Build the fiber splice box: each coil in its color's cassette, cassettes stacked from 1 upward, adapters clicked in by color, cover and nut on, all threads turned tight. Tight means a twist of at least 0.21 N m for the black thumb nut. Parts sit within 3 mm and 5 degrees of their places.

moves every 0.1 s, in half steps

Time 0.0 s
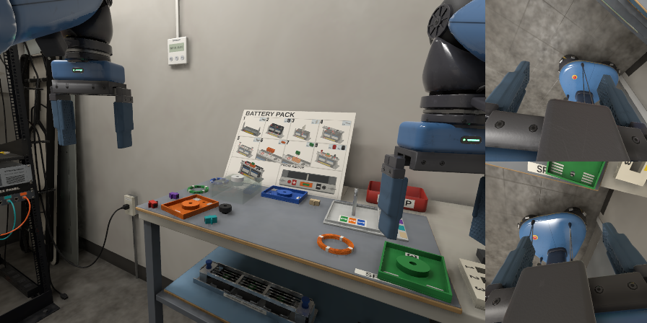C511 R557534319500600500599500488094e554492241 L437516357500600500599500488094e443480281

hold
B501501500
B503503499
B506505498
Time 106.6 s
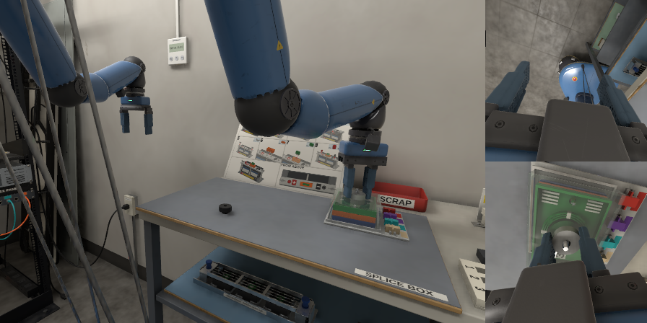C511 R570548396500600500600500493035e508496347 L402523486500600500594500467094e390488411

R498502500
hold
hold
R500502500500500500512
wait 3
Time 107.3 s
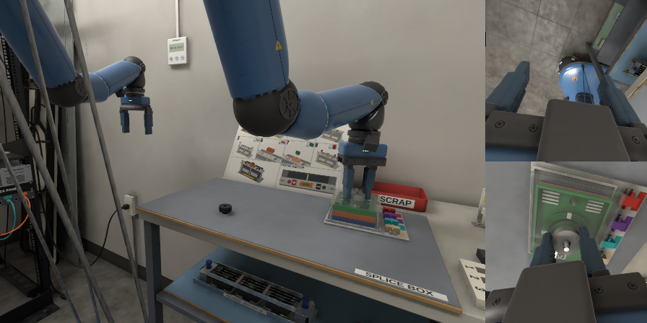C511 R570549396501600500600499493035e508496346 L402523486500600500594500467094e390488411

hold
hold
hold
R500500500
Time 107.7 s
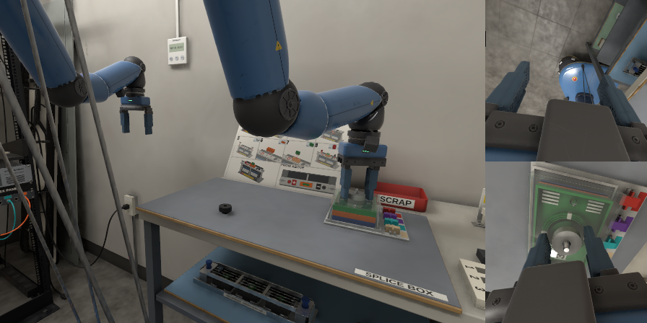C511 R570549396500600500600500493047e508496346 L402523486500600500594500467094e390488411

hold
hold
R498484500500500500497
R494466499
R476456500500496500500
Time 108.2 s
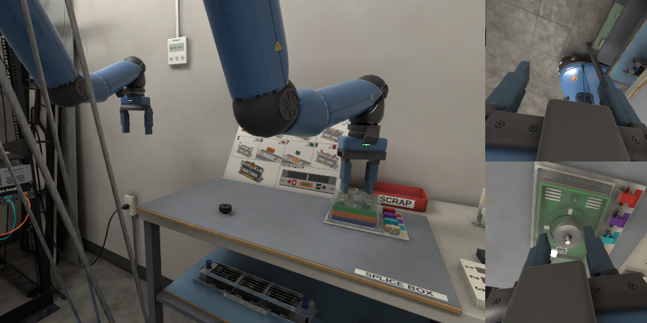C511 R569544396501600500600499493047e508496346 L402523486500600500594500467094e390488411

R451458502500492500500
R423474501500490500500
R404490501500488502500
R398498502500486502500
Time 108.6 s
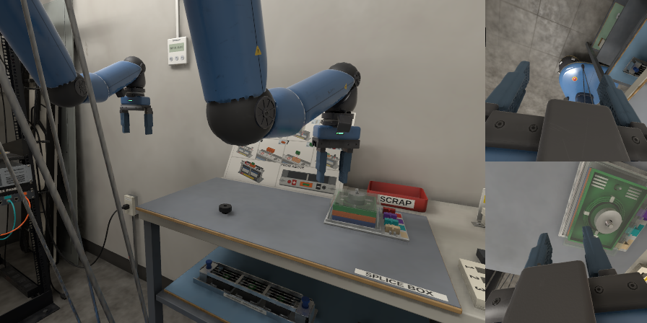C511 R551539397501600500600499502044e499499342 L402523486500600500594500467094e390488411

R396500502500484502500
R398502502500486500500
R398502502500486500500
R398502502500486502500
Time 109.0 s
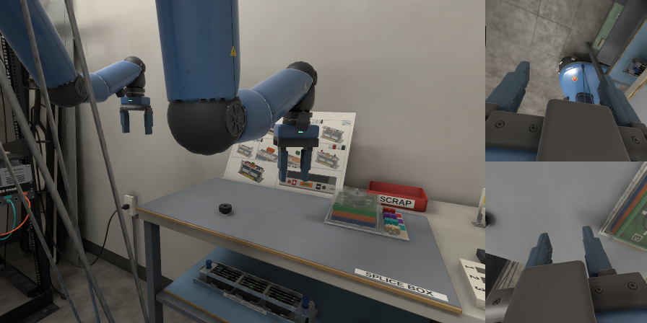C511 R528539397501600500599499513044e488501333 L402523486500600500594500467094e390488411

R398504502500486502500
R398508502502486502500
R398512502502486502500
R400520503500486502500
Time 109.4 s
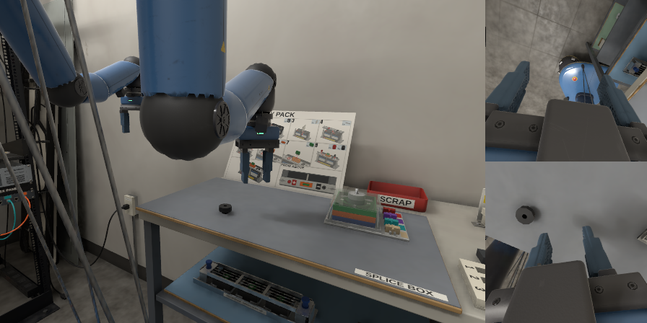C511 R506541398501600500597499524044e483501324 L402523486500600500594500467094e390488411

R406528504500486502500
R424538503500490502500
R447544501500494502500
R471538501
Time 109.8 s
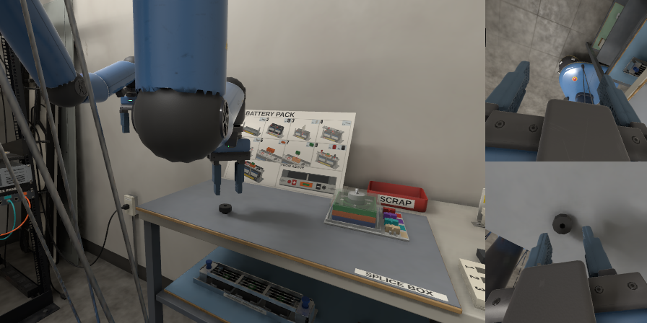C511 R491550398501600499595500530044e483501320 L402523486500600500594500467094e390488411

R488526500502498502500
R496512499
hold
R500500500500500500500
hold
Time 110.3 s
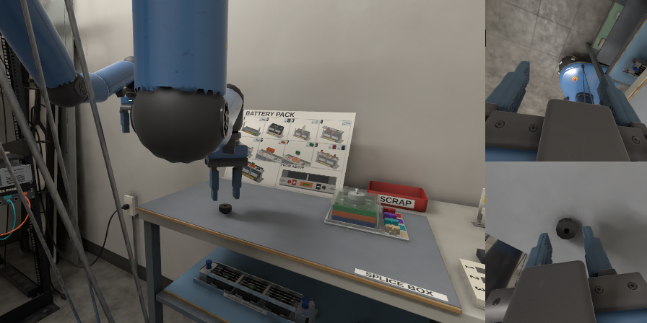C511 R490552398500600500595500531044e483501319 L402523486500600500594500467094e390488411

R500502502
R500510500
R500520498
R500526498
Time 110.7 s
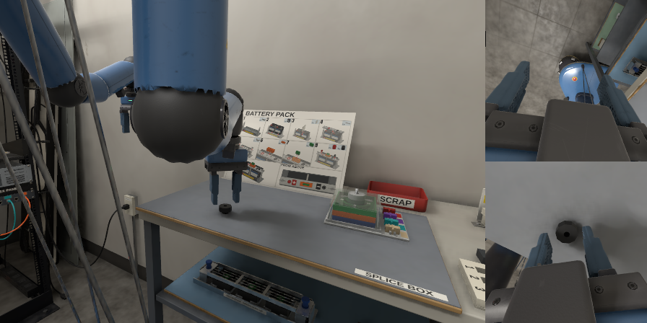C511 R490555398500600500595500531044e483501319 L402523486500600500594500467094e390488411

R500528500
R500524500
R500516500
R500508500
